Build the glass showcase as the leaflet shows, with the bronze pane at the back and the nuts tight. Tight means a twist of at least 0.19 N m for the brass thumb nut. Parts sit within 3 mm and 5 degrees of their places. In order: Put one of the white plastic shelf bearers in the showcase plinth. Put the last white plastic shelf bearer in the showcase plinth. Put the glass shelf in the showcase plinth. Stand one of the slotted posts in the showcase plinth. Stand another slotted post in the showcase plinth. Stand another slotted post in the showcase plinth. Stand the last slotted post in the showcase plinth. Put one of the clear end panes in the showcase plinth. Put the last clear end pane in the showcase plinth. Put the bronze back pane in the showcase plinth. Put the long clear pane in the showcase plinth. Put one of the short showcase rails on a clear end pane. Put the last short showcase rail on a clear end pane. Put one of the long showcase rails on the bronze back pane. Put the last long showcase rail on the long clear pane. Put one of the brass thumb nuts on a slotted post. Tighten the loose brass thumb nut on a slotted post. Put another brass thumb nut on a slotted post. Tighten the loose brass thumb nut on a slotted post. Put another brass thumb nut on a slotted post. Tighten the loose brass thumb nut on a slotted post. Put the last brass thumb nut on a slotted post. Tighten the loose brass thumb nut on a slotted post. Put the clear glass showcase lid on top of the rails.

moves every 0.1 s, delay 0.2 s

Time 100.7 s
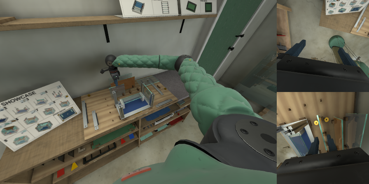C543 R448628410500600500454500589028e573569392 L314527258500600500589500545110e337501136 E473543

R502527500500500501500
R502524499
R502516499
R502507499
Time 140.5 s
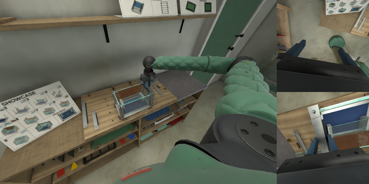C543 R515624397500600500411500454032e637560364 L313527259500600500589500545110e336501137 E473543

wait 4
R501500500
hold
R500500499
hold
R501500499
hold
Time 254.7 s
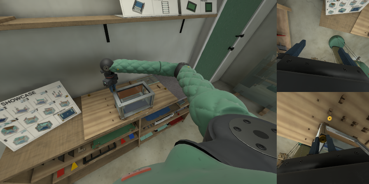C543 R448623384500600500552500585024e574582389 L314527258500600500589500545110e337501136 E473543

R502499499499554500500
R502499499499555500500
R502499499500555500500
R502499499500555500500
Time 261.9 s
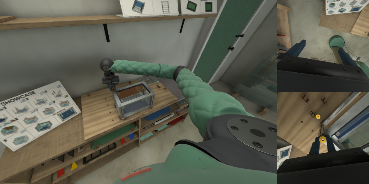C543 R448623384500600500599500486022e573587388 L314527258500600500589500545110e337501136 E473543

R501498499500524500500
R502498499500516500500
R502498499500513500500
R501498499500512500500
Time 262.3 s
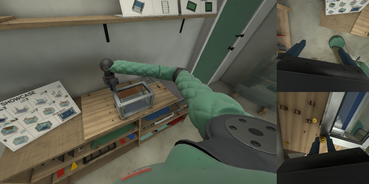C543 R448623384500600500583500444022e572590387 L314527258500600500589500545110e337501136 E473543

R501498499500512500500
R501498499500512501500
R502499499500497500500
hold
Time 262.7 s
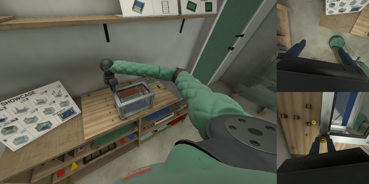C543 R448623384500600500571500430022e572591387 L314527258500600500589500545110e337501136 E473543

hold
hold
hold
R501499499500503500500
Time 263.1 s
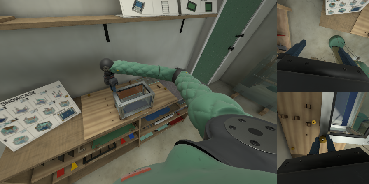C543 R448623384500600500572500431022e572591387 L314527258500600500589500545110e337501136 E473543

R501499499500506500500
R501499499500505500500
hold
hold
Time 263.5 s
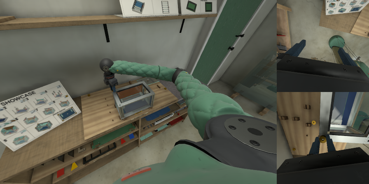C543 R448623384500600501569500428022e572591387 L314527258500600500589500545110e337501136 E473543

R502499500500501500516
hold
hold
hold
R501498499
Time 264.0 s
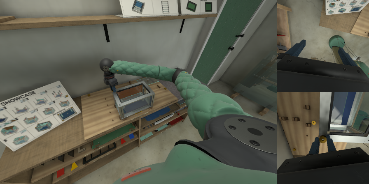C543 R448623384501600501569500427035e572591387 L314527258500600500589500545110e337501136 E473543

hold
hold
hold
R502492500
R501485501
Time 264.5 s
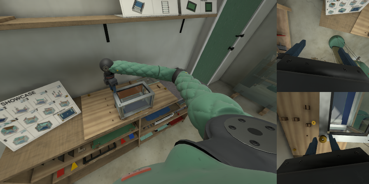C543 R448623384501600500568500427038e572591387 L314527258500600500589500545110e337501136 E473543

R500480505499494500500e495482506
R499480510499485500500e495470509
R498488513498473500500e494477507
R498500514497463500500e492491503
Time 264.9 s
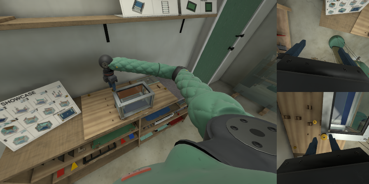C543 R447617386501600500573499432038e571587388 L314527258500600500589500545110e337501136 E473543

R498508516497460500500e492499501
R498512518497458500500e491498502
R498515517497458501500e491502501
R498517515496459501500e491505500
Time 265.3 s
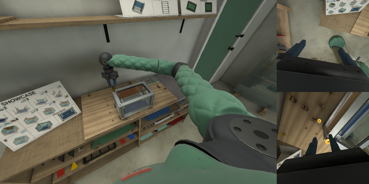C543 R446619393502600496598497481038e570581390 L314527258500600500589500545110e337501137 E473543

R498523513497463502500e489506500
R498530511497470502500
R501541506499483501500
R502550502
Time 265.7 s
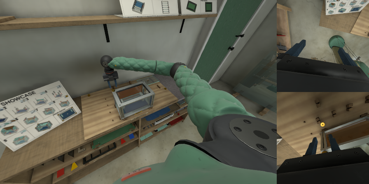C543 R444628400504600492593499538038e568581390 L314527258500600500589500545110e337501136 E473543

R503551498
R503546496
R503532497
R503518498
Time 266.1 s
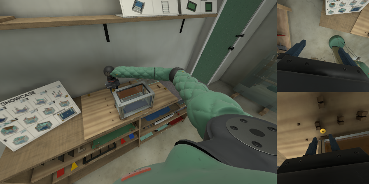C543 R444649400505600492588500547038e568590388 L314527258500600500589500545110e337501136 E473543

R502507498500500500500
R501501499
hold
hold
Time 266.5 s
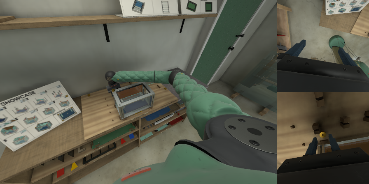C543 R445657400505600492588500547038e568594387 L314527258500600500589500545110e337501136 E473543

R501503499
R502508499500501501500
R502513499
R502515499
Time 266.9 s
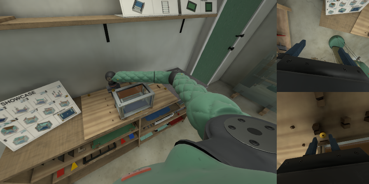C543 R445658400504600492589500546038e568595387 L314527258500600500589500545110e337501136 E473543

R502513498
R502509499
R501504499
hold
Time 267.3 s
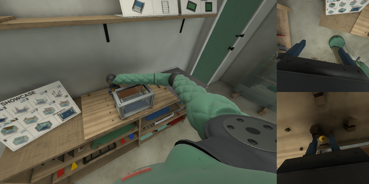C543 R445665399504600492589500546038e568598386 L314527258500600500589500545110e337501136 E473543

R501499499500500500462
hold
hold
R501499500
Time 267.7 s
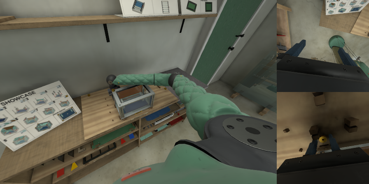C543 R445665399504600492589500546033e568598385 L314527258500600500589500545110e337501136 E473543

hold
hold
R501491500
R501481501
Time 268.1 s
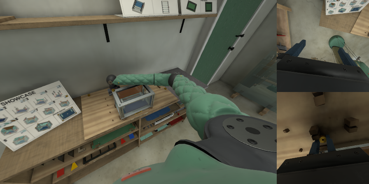C543 R445665399504600492589500546023e568598385 L314527258500600500589500545110e337501136 E473543

R500465502
R500453503
R503444505
R508443505500499500500
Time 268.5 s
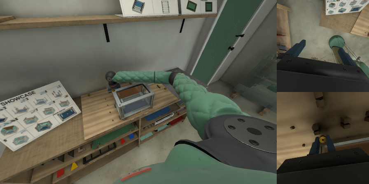C543 R445655400504600492589500546022e568595386 L314527258500600500589500545110e337501136 E473543

R516446506500492500500
R523456507500482500500
R529466508500470500500
R532474507500460500500
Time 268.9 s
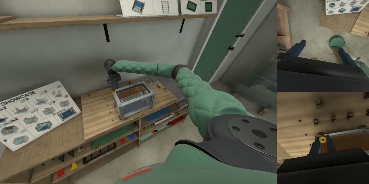C543 R449632403504600493584500554022e572584389 L314527258500600500589500545110e337501136 E473543

R537478508500455500500e523479499
R540482508500454500500
R543484508500454500500
R544486508500455499500
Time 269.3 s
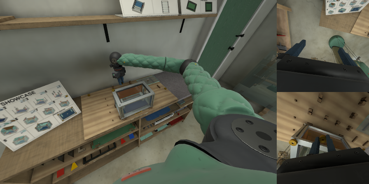C543 R463621406507600497538500592022e583575389 L314527258500600500589500545110e337501136 E473543

R545485509500454499500
R544485509500454500500
R543486509500455500500
R544485509500453500500
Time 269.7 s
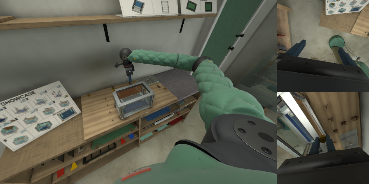C543 R482615410508600503471500596022e600568384 L314527258500600500589500545110e337501136 E473543

R542486508500455500500e534488483
R541490507500457500500e533488482
R531507505500467500500
R519523503500481500500
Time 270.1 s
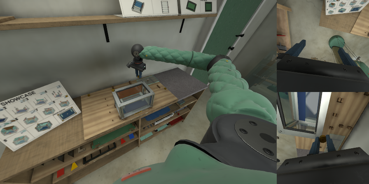C543 R500609414504600508416499554022e617563376 L314527258500600500589500545110e336501136 E473543

R509525502500491499500
R503520501
R501509500 L501499499
R501501498
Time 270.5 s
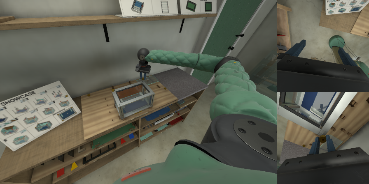C543 R507618416503600508405500530022e625564371 L314527258500600500589500545110e336501137 E473543

hold
hold
hold
R501501499
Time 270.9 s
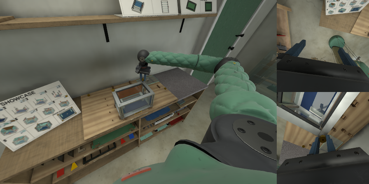C543 R507619415503600508405500530022e626564371 L314527258500600500589500545110e336501136 E473543

R500502498
R500501498500500501500
R501500498
hold
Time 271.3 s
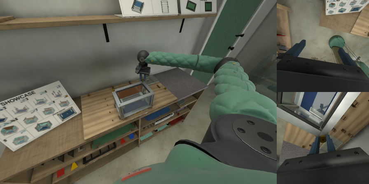C543 R507620415503600508405500530022e626565371 L314527258500600500589500545110e336501137 E473543

hold
R502500499
hold
R502500500
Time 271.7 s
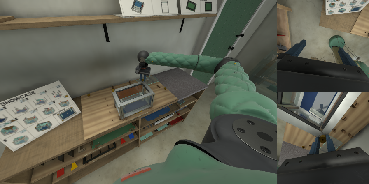C543 R507620415502600508405499530022e626565371 L314527258500600500589500545110e336501137 E473543

R501501500
R501502500
R501503500
R501499500
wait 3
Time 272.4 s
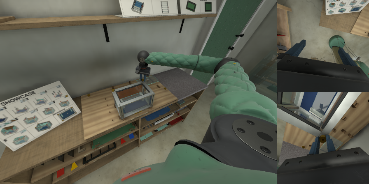C543 R507620415502600508405499531022e626565371 L314527258500600500589500545110e336501137 E473543

hold
hold
hold
hold
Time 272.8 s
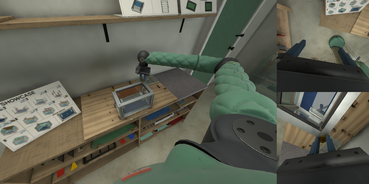C543 R507620415502600508405499531022e626565371 L314527258500600500589500545110e336501136 E473543

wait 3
R501499499
hold
R502500498
R502500499
hold
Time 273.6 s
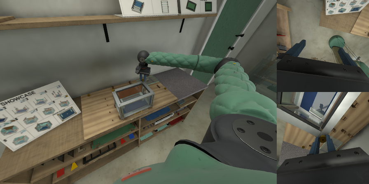C543 R507620415502600508405499531022e626565371 L314527258500600500589500545110e336501137 E473543

R502500500
R501500500
hold
R500500499
R501500499
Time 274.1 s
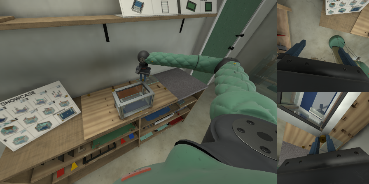C543 R507621415502600508405499531022e626565371 L314527258500600500589500545110e336501137 E473543

R501502499
R501503499
hold
hold
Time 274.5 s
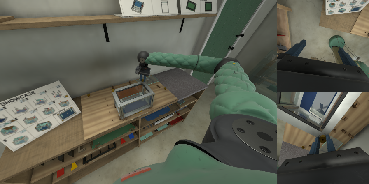C543 R507621415502600508405499531023e626565371 L314527258500600500589500545110e336501137 E473543

R501501498499523500500
R501501498499547500500
R500501498499555500500
R500501498499556500500e488505507
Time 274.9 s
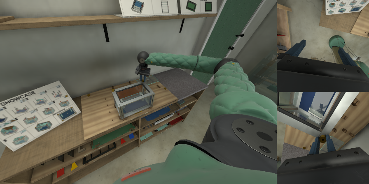C543 R507622415503600508410500543022e625566371 L314527258500600500589500545110e336501137 E473543

R500501499500555500500
R500501499500555500500
R500501499499555500500
R500501499499555500500e495503503
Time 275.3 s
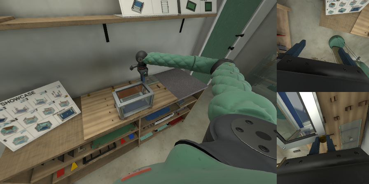C543 R507622415508600502471500596022e622567373 L314527258500600500589500545110e336501137 E473543

R500501499500555500500
R501501500500556500500
R501501500500555501500
R501501500500556500500
